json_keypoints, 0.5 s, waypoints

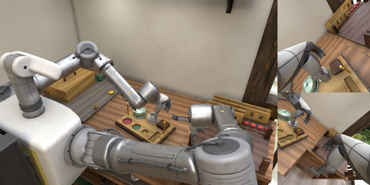R 446 -443 176, 0 0 -100, 100 9 0, 70, tips 12 8 134, 25 94 136, 6 94 135, -11 94 131. L 580 -229 114, 5 9 -99, -98 21 -3, 70, tips 12 -7 134, 26 -93 136, 6 -94 136, -11 -44 69. Base. Camera -247 -572 866, 71 41 -57, 49 -87 -2
{"right": {"points": [446.2, -442.8, 296.1, 401.8, -446.8, 176.0, 491.1, -438.4, 176.2], "thumb": [11.6, 7.9, 133.9], "index": [24.7, 94.1, 135.7], "middle": [6.4, 93.5, 135.3], "ring": [-11.3, 94.2, 131.3]}, "left": {"points": [574.8, -239.3, 233.2, 536.5, -219.2, 112.6, 624.4, -238.2, 115.1], "thumb": [11.5, -7.5, 134.2], "index": [26.2, -93.2, 135.6], "middle": [6.5, -94.2, 136.0], "ring": [-10.8, -43.7, 68.9]}, "base": [0.0, 0.0, 0.000]}

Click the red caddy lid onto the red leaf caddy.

{"right": {"points": [446.1, -442.1, 296.2, 401.6, -446.2, 176.1, 491.1, -437.8, 176.3], "thumb": [11.4, 7.4, 133.8], "middle": [6.5, 93.4, 135.3], "ring": [-11.3, 94.4, 131.3]}, "left": {"points": [555.5, -145.1, 298.8, 519.2, -121.3, 178.3, 603.9, -151.8, 180.3], "thumb": [11.5, -7.3, 134.1], "index": [25.3, -93.6, 135.7], "middle": [6.5, -93.6, 135.0], "ring": [-10.8, -44.0, 70.3]}, "base": [-0.2, 0.1, 0.000]}
